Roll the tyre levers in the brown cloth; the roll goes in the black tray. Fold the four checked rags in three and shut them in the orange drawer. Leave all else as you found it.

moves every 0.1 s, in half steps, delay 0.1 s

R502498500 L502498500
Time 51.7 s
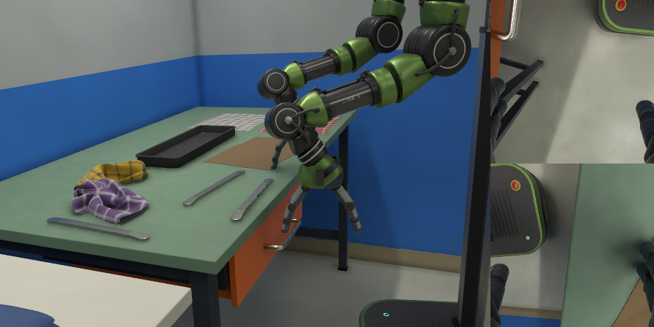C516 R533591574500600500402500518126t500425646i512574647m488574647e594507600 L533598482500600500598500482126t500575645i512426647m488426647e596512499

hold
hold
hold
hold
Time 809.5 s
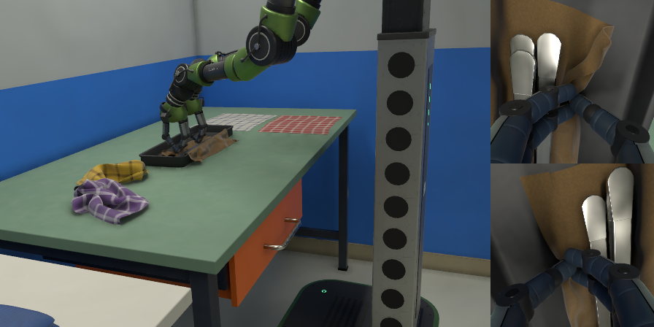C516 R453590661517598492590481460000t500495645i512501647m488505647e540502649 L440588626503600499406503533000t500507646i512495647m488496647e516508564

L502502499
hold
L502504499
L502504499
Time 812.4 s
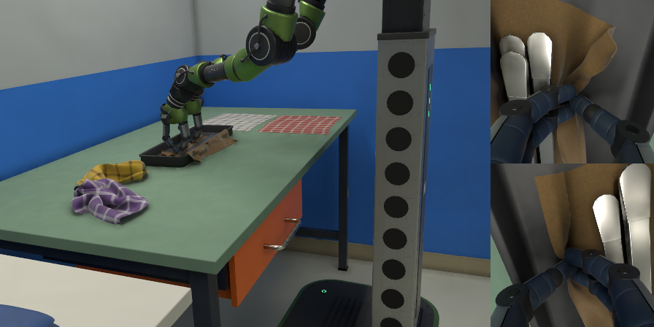C516 R447590663501600500591499459000t500496645i512501647m488505647e544504648 L440589625503600499406503533000t500507646i512495647m488496647e516508564

R496504506503500507500
R494504507504500509500
R493504508505500511500
R491504509505500511500
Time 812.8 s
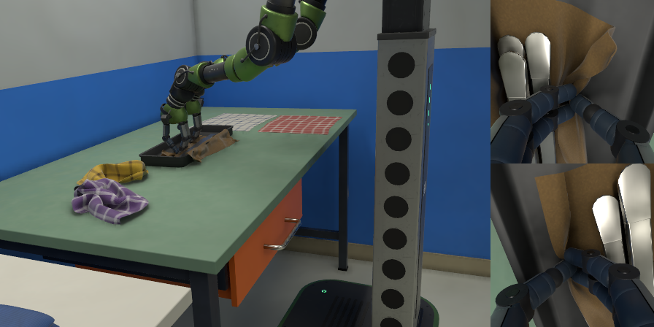C516 R446590664497600501591503459000t500496645i512501647m488506647e544504648 L440589625503600499406503533000t500507646i512495647m488496647e516508564

R490504507505500511500
R491502509505500511500
R494502507504500509500
R496502506503500507500
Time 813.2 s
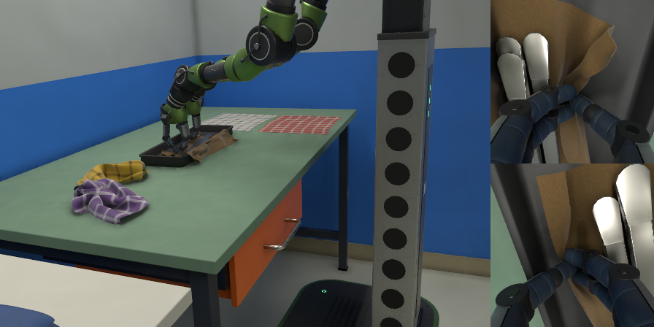C516 R444590665491600503591510459000t500496645i512501647m488506647e546505647 L440589626503600499406503533000t500507646i512495647m488496647e516508564

hold
hold
hold
R501500502
R502500504t500510495i500493496m500489495
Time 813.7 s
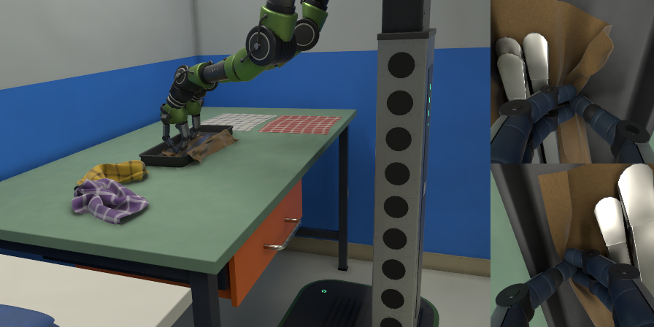C516 R444590665489599504590512459000t500496645i512501647m488506647e546505647 L440589626503600499406503533000t500507646i512495647m488496647e516508564

Rt500499498i500504498m500500497
R502498504t500489500i500513500m500508499
R502496504503502501500t500487501i500514501m500510500
Rt500486502i500511501m500510501
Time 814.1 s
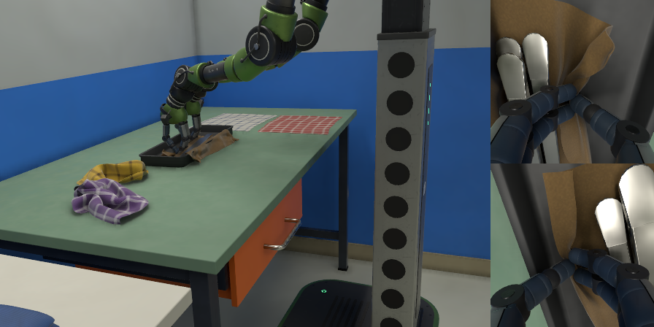C516 R444590666489599504590512459000t500492644i512508646m488510646e546505647 L440589626503600499406503533000t500507646i512495647m488496647e516508564

Rt500488502m500505500
Rt500490502m500501500
Rt500492501
Rt500493501
